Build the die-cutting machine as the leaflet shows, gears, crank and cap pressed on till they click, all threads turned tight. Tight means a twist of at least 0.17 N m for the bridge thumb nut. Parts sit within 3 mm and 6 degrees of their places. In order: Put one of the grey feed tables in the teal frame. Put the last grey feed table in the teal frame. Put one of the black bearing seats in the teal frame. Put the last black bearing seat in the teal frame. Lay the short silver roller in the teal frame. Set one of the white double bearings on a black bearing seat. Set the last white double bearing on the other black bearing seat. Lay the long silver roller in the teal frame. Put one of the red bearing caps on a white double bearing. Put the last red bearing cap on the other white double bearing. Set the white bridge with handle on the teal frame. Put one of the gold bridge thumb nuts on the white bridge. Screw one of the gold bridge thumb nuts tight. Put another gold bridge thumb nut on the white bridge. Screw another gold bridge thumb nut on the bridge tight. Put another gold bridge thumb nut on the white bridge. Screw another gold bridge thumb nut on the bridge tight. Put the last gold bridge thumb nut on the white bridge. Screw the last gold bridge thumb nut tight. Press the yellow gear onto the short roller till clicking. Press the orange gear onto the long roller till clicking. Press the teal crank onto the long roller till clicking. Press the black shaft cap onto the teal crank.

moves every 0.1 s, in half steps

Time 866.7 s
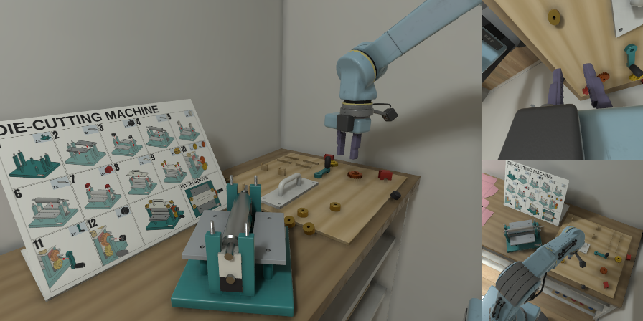C519 R566553407500600500458500591029e606464347

R595516580500540500500
R595516580500542500500
R595516577500542500500
R593518574501540499500
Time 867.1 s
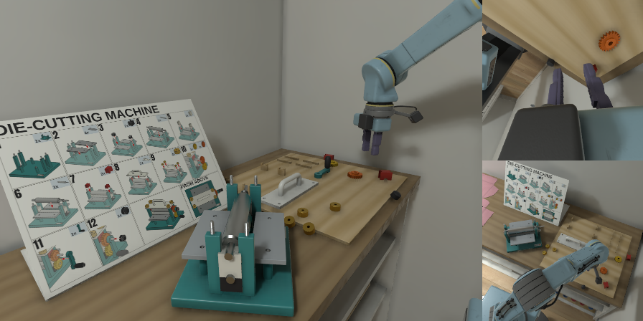C519 R587556425500600500488500599029e613468356

R588520573501538499500
R578526566500534500500
R568532556500530500500e531532545
R543538536501520499500
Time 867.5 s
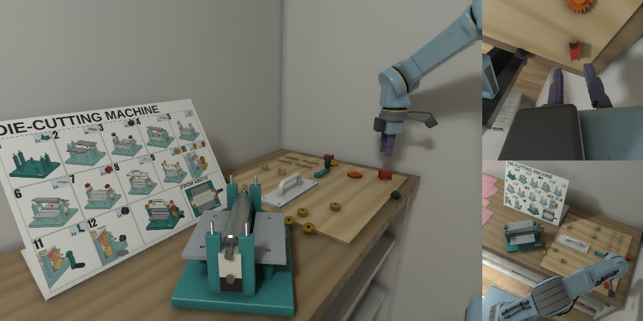C519 R603563438500600500513500599029e619475366

R521540518503510500500
R503524506
R501508501500500500500
hold
hold
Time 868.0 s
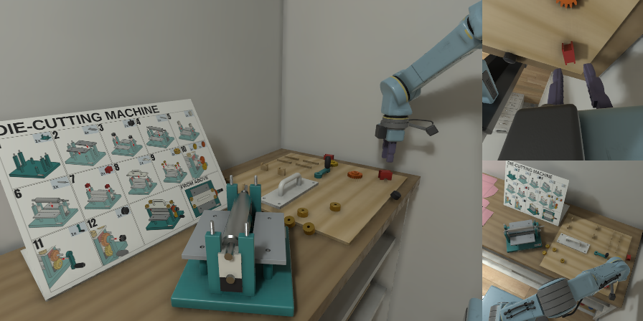C519 R605567440500600500516500599029e621477370

hold
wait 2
R500518500
R500536500
R500542500
